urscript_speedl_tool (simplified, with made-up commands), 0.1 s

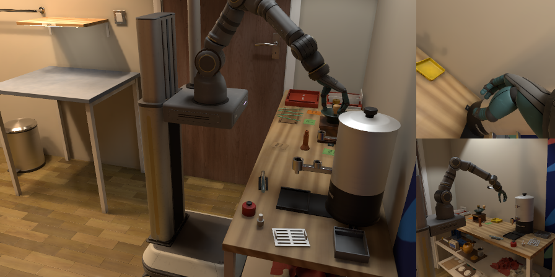R 393 401 1086, 0 100 0, 91 0 -41, 30, tips 12 18 105, 20 61 105, 5 60 105. Base. Camera 661, 0 42 91, 100 1 0

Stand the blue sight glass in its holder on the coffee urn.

speedl(in_tool([-0.117, -0.134, 0.142, -0.02, 0.01, -0.21]), a=5)
rq_move(160)
set_thumb([0.000, 0.000, 0.000])
set_index([0.000, 0.000, 0.000])
set_middle([0.000, 0.000, 0.000])
set_base([0.000, 0.000, 0.00])
